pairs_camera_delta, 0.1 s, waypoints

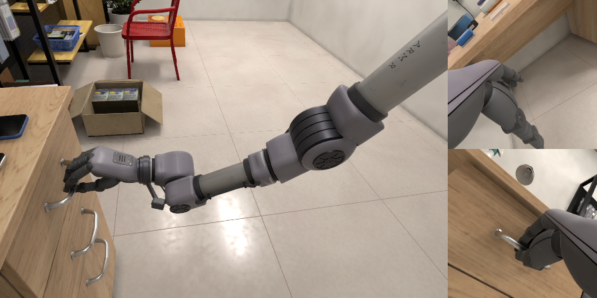R -318 81 575, -88 45 14, -43 -62 -65, 0, tips 15 43 123, 21 53 125, 5 50 123, -11 52 122, -31 59 109. L 0 547 -6, -7 77 63, 98 -8 20, 96, tips 15 12 123, 26 -105 124, 5 -106 125, -16 -106 122, -40 -102 103. Camera 498, 7 -77 -63

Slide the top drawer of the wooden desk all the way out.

R: position x=+24 y=-3 z=+4 rotation rx=-0.4 ry=+0.0 rz=+0.0 grip=+1 thumb thumb_x=+5 thumb_y=+32 thumb_z=-18 index index_x=-1 index_y=-18 index_z=-9 middle middle_x=+0 middle_y=-6 middle_z=-3 ring ring_x=+1 ring_y=-6 ring_z=-3 little little_x=+0 little_y=-2 little_z=-1 | L: position x=-4 y=-1 z=-3 rotation rx=+0.0 ry=+0.1 rz=-0.1
